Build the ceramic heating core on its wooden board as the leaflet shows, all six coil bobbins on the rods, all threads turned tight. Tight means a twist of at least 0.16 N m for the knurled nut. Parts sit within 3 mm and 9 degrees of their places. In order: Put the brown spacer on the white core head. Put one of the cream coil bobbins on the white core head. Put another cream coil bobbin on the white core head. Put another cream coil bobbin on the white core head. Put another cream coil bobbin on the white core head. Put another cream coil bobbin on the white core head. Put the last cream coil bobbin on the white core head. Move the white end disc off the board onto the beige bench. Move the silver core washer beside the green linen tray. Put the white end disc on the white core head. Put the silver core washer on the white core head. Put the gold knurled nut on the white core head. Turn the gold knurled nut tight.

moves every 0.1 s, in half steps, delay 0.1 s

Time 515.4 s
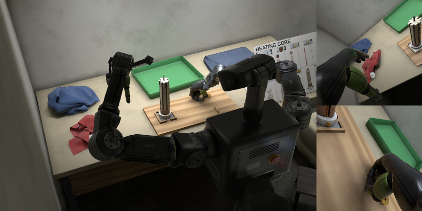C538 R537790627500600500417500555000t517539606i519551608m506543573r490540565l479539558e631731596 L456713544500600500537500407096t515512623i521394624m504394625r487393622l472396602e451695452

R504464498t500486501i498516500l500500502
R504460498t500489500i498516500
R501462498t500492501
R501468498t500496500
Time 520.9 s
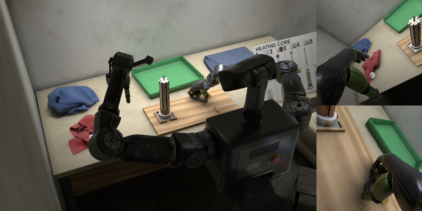C538 R538791627500600500417500555018t517524607i517570608m507543574r490540566l479539560e632731596 L456713544500600500537500407096t515512623i521394624m504394625r487393622l472396602e451695452

hold
Rt500505500i500495500
hold
Ri501495500
Ri501495500
Rt500501500i501495500
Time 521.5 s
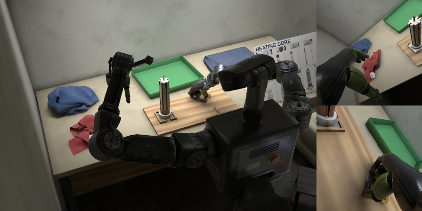C538 R538791627500600500417500555011t517528607i517565608m507543574r490540566l479539560e632731596 L456713544500600500537500407096t515512623i521394624m504394625r487393622l472396602e451695452

Rt500502500i500495500
Rt500503500i500495500
Rt500504500i500495500
Rt500504500i501495500
